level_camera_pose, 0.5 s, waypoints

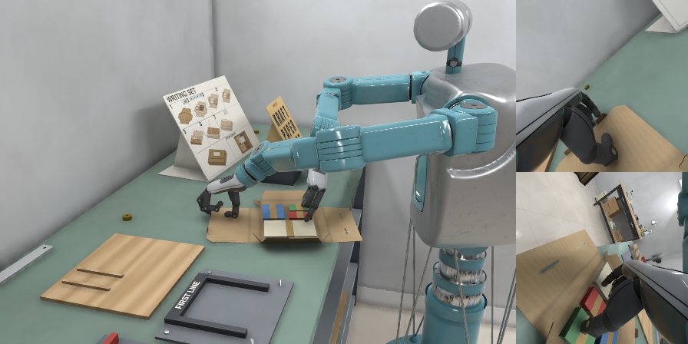R 124 554 1197, -35 94 0, 0 0 -100, 49, tips 15 3 125, 15 91 125, 6 44 74. L -113 579 1212, -17 99 2, 98 17 -8, 22, tips 16 -22 106, 17 -73 108, 6 -44 74. Base. Camera 583, 0 35 94, 100 1 0
R531638549465594500500500400049t500500500i500500500m500500500 L472645553483599502598517492022t500500500i500500500m500500500 B500500500

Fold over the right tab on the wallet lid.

R531639550466594500500500400049t504501499 L475646553497600500600503492022i500502500
